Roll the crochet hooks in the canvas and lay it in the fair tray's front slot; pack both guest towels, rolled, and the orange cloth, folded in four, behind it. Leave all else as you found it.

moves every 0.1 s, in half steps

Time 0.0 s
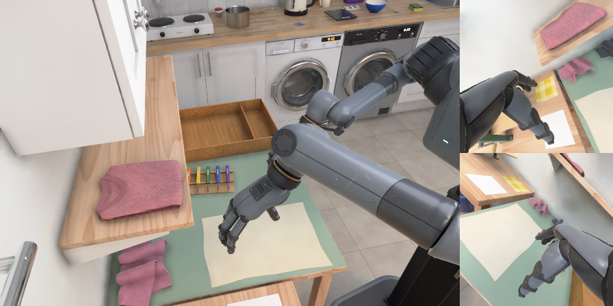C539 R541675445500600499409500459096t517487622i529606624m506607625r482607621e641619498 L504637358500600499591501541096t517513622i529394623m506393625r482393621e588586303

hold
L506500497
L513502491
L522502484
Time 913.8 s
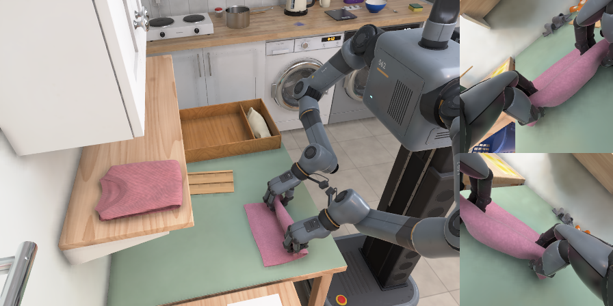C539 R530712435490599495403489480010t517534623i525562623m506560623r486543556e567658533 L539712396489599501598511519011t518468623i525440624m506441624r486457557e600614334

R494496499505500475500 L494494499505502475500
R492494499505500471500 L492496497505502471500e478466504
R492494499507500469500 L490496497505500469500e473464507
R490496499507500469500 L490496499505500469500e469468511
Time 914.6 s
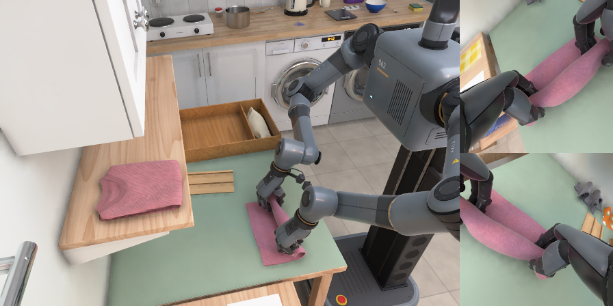C539 R528710435534594504408534481009t517534623i525561624m506559623r486543556e560654526 L537710395532594510593467517010t518469623i525441623m506442623r486457557e589601338

R490498499505502471500 L490498497505500469500e462476524
R490498499505500469500t501512496 L490498497505500469500
R490498499507500469500 L490500497505500469500i500506499m500504499
R490500497507500471500 L490500497505500469500
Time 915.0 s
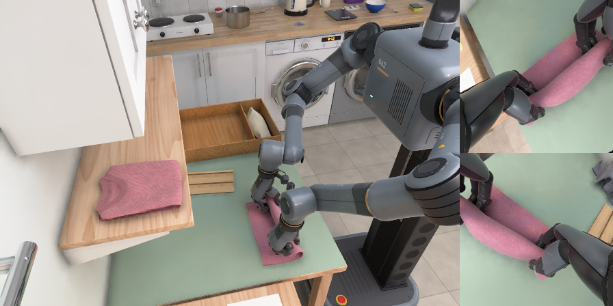C539 R527710435552585507416552483009t517534623i525560624m506559623r486543556e556652520 L536710395550586513584448516010t518469623i525442623m506443623r486457557e581597344

R488500497505502471500 L490500497505500469500t500487496
R488500499505502471500 L490500499505500469500m500505499
R490502499505500471500 L492500499505500471500
R490500499505500475500 L492500499505500473500i500506498
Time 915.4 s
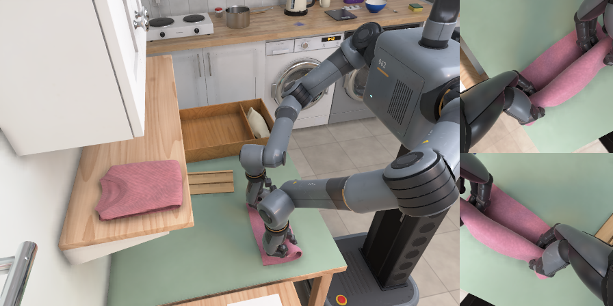C539 R525709434571569510432572487009t517534623i525560624m506559623r486543556e553649512 L534709395570570516569428513009t518469624i524442624m506444624r486457557e574599350

R492500499506500479500 L492502499506500477500
R494500499504500483500 L494502499504500481500t500486496
R496502498503500486500 L496500498503500486500
R496500500501500490500 L496500500501500490500
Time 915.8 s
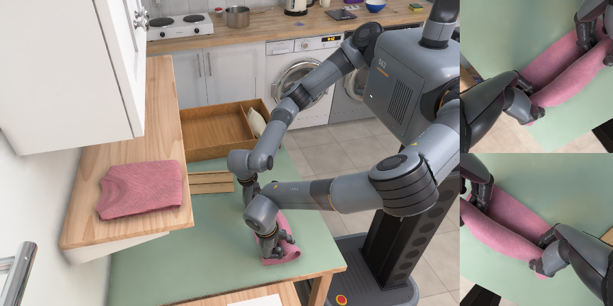C539 R524709434580558512443581489009t517534623i525560624m506559623r486543556e551647505 L532709394579558519557419510009t518469624i524443624m506444624r486457557e570604354

R498500500501500494500 L498500500501500494500
hold
hold
hold
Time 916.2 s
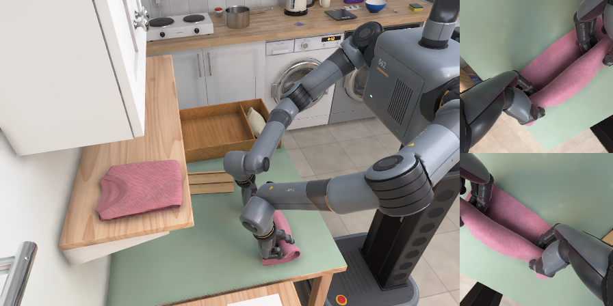C539 R523709434582556513445583490009t517534623i525560624m506559623r486543556e551646504 L532709394581556519555417510009t518469624i524443624m506444624r486457557e570605354

R500498500 L500498500
R498498500 L498498500t500487496
R496498500 L496498498i500505499
R496498500 L496498498t500488497
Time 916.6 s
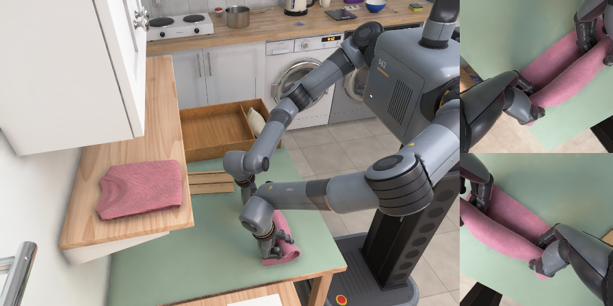C539 R523709434582556513445583490009t517534623i525560624m506559623r486543556e551646503 L531709394581556519555417510009t518469624i524443624m506444624r486457557e570605355

R494498501t501508498i500498500m500498500r500499502 L496498498t500491497i500502499m500501499r500501502
R494498501t500501499i500502500m500503501r500499505 L494498497t499496499i500498500m500497500r500501505
R492498503t500492501i501508501m500509502r500497507 L493498495t499505500i501490501m500489501r500503507
R490496505t500496500i500503500m500505501r500498508 L493498491t499501500i500495501m500495501r500502507
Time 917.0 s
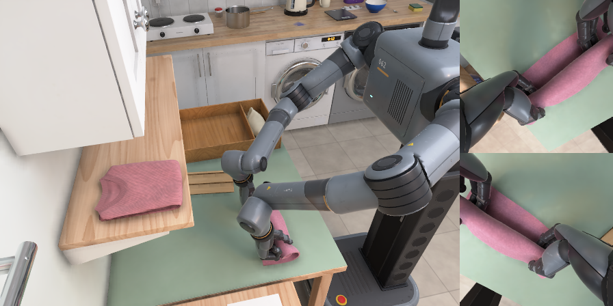C539 R521708434582556513445583490018t517530624i525565624m506565624r487540563e550646503 L530708393581556519555417510018t518471624i525436625m506436624r487460563e569605355

R488496515498500502500t500492500i501507500m500508500 L494498481498500502500t499506500i501492500m500491501r500501505e498492500
R485498528499502506500t500497500i500502500m500504500 L497498470498500504500t499502499i500498499m500496500
R482498542499502506500t500496500i500504500m500505500 L499496456499500506500t499506500i500496500m500492500
R481498552498500504500t500497500m500504500 L500498446499500506500t500502500i500499500m500494500
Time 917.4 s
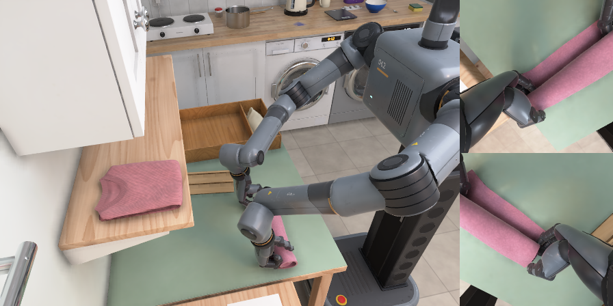C539 R518708441580559511442581489028t517525623i526569624m506569624r487540567e550646508 L529708386579559518558419511028t516476623i525431625m506431624r487460566e571603353

R483500548498500504500i500502500m500504500e499496544 L503500447498498504500t500503500i500497500m500493500
R486498540499500506500t500497500i500502500m500505500 L504498457497498506500m500494500
R492494523497500514500i500502500m500502500 L503496476495500515500t500503500i500497500m500494500
R499488508496500523500t500497500i500503500m500501500 L503490490494500521500t500503500i500497500m500494500
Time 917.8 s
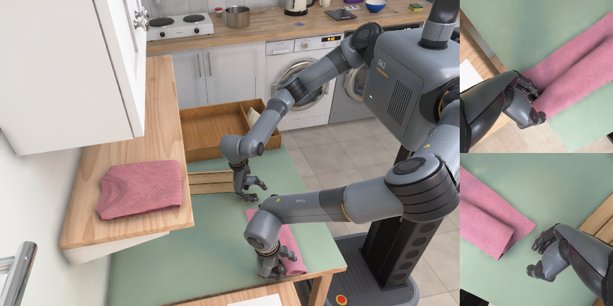C539 R515707448574566510435575488034t517522623i526572624m506574624r487540567e550646518 L530707378573566517565425513035t517478623i526428625m506425624r487460566e576601348

R506478499495500529500t500497500i500503500m500501500 L504480502495500527500t500504500i500496500m500494500
R508472495495500531500t500496500i500503500m500502500 L505472506495500531500
R507472493495500531500t500496500i500503500m500503500 L505470510493500533500t500504500i500497500m500500501e540460474
R509474493493500533500i500503500 L505472512493500533500t500504500i500497500e538464478
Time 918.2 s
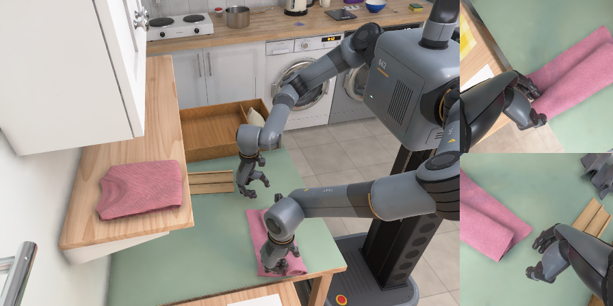C539 R516702447557582507419557485042t517518623i526576624m506576624r487540567e553647526 L530702379556582513580443516043t516482623i526424625m506421625r487460566e584593342

R509482493493500533500t500496500i500504500m500503500 L505482512495500533500t500504500i500496500m500501500
R509490491495500531500 L505490512495500531500m500499500
R511496487495500529500t500496500i500503500m500503500 L505496514495500531500t500503500i500497500m500498500
R510498485493500531500t500498500 L504498518493500531500m500498500
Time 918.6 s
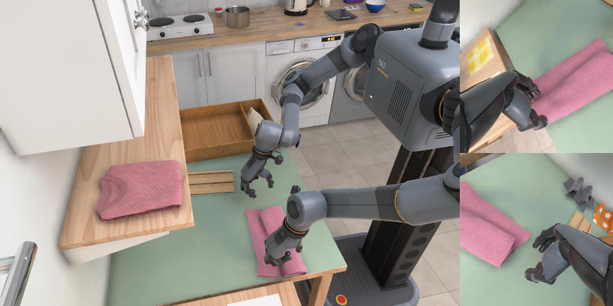C539 R517700445535593503408535483049t517514623i527579624m506579624r487540567e557649532 L530700382535593510592464518049t516486623i527420625m506420625r487460566e592591337

R512500483493500531500t500497500i500503500m500504500 L504500522493500531500t500503500i500497500m500497500
R512500481495500531500m500502500 L504500524495500533500
R514502478495500531500t500496500i500504500m500504500 L505500526495500533500t500504500i500496500m500496500
R514502476493500529500t500498500i500502500m500502500 L503500526495500531500t500502500i500498500m500498500
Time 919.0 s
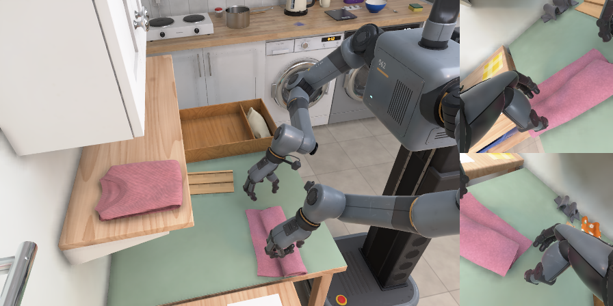C539 R519700440512599499402512482056t516511623i527583624m506583624r487540567e560652534 L531700387512599505597487519056t516490623i527417625m506417625r487460566e598597334

R514502476495500527500t500497500i500503500m500503500 L503502526495500529500t500503500i500497500m500497500
R512502479497500524500e505508493 L503504526497500524500
R510504481496500521500t500497500i500503500m500503500 L500504522496500521500t501503500i500497500m500497500
R508504483496500517500 L500502518496500517500e494518503
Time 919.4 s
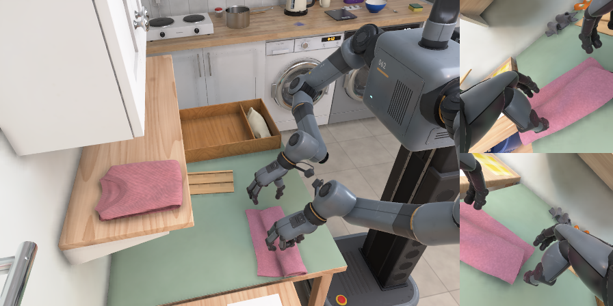C539 R521701435495600495402494482061t516508623i527586624m506586624r487540567e562654532 L530701392494600502598505519062t517492623i527414625m506414625r487460566e599604333

R507502489497500510500 L501502514497500512500e494512503
R505500491499500508500 L501500510499500508500t500501500e496510502
L501500506500500504500e500506500
L500500502e500502500
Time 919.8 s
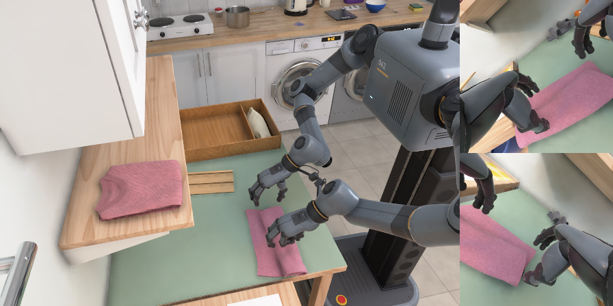C539 R522701434490599495402489482063t516507623i527586624m506587624r487540567e563656531 L530701394489599502598511519064t517493623i527413625m506413625r487460566e598606334

hold
hold
R500500498500498496500i500499500m500499500 L502500496500500496500t500499500i500501500m500501500
R501500494501498492500t500502500i500497500m500497500 L503500494501500492500t500497500i500503500m500503500
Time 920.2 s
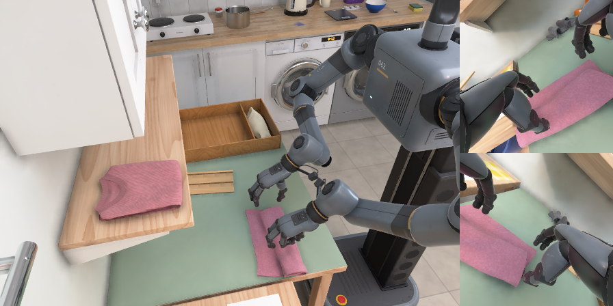C539 R522701433492600495402491481062t516507623i527586624m506586624r487540567e563656531 L531701394491600502598509519063t517493623i527414625m506414625r487460566e598605334

R501500492503500490500t501504500i500498500m500499500 L505500489503500490500t500496500i500501500m500502500
R503500490503500486500t501509500i500496500m500497500r500501498 L507500487503502486500t500491500i500503500m500504499r500499498
R503502486504500479500t500504500i500496500m500496500r500501500 L507502485504502479500t500496500i500504500m500504500r500500501
R502502484505500475500t500503500i500497500m500497500 L507502485503500476500t500497500i500503500m500502500r500500501
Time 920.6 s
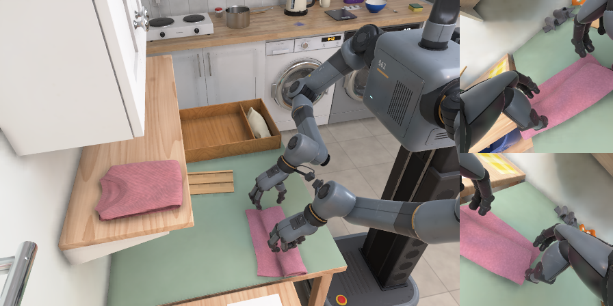C539 R523702431505600497402504481052t517513623i527581624m506582624r487541566e561656527 L532702391504600504598495519052t517486623i527418625m506418624r487460566e599602333

R502504484505500473500i500498500r500500501 L506502483505500473500m500501500
R502504484505500469500t500504500i500495500m500495500 L506504483507500469500t500496500i500505500m500505500
R501504486505500469500e485490469 L505504485505502469500e475468511
R501504488505500473500t500504500i500495500m500495500e485488473 L501504490503502474500t500496500i500505500m500505500e471472513
